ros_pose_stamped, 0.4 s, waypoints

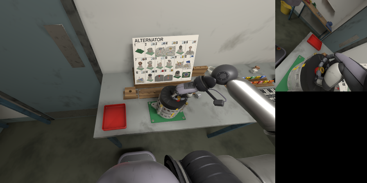R 353 -231 196, 1 -1 -100, 30 95 0, 3, tips 14 27 90, 18 48 92, 6 36 56, -8 34 51. Base. Head -6 54. Camera 120 -10 616, 58 -6 -81, -10 -100 0
pose: {position: {x: 0.3526, y: -0.2313, z: 0.1961}, orientation: {x: 0.150, y: 0.989, z: -0.003, w: 0.004}}
gripper: {position: 0.0028}
thumb: {thumb_x: 0.0140, thumb_y: 0.0270, thumb_z: 0.0904}
index: {index_x: 0.0182, index_y: 0.0485, index_z: 0.0916}
middle: {middle_x: 0.0055, middle_y: 0.0363, middle_z: 0.0562}
ring: {ring_x: -0.0082, ring_y: 0.0342, ring_z: 0.0505}
base: {forward: 0.0000, left: 0.0000, turn_left: 0.000}
head: {pan: -0.098, tilt: 0.949}

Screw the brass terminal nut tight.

pose: {position: {x: 0.3554, y: -0.2305, z: 0.1970}, orientation: {x: -0.355, y: 0.935, z: -0.003, w: 0.000}}
gripper: {position: 0.0119}
thumb: {thumb_x: 0.0130, thumb_y: 0.0220, thumb_z: 0.0914}
index: {index_x: 0.0186, index_y: 0.0558, index_z: 0.0920}
middle: {middle_x: 0.0055, middle_y: 0.0364, middle_z: 0.0567}
ring: {ring_x: -0.0082, ring_y: 0.0343, ring_z: 0.0511}
base: {forward: 0.0000, left: -0.0002, turn_left: 0.000}
